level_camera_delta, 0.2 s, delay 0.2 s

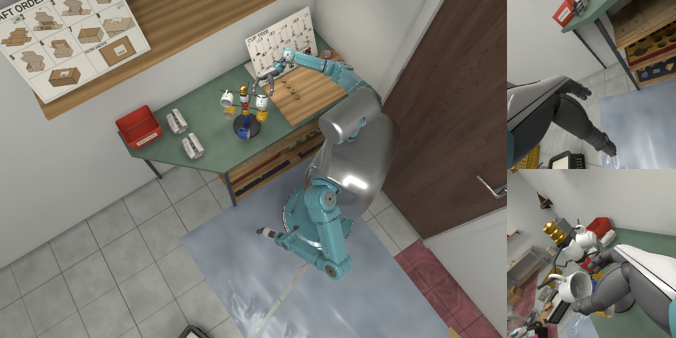R -3 1529 995, -12 31 -94, -94 26 20, 70, tips 15 4 125, 24 89 126, 7 89 125. L 26 1852 339, 0 100 0, 89 0 -46, 96, tips 15 12 123, 21 -106 124, 4 -106 125. Base. Camera 2586, -3 93 36, 100 3 0

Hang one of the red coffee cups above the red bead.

R534489544513512490499t501500500i500500500m500499500 Li500500500m500500500 B500500500
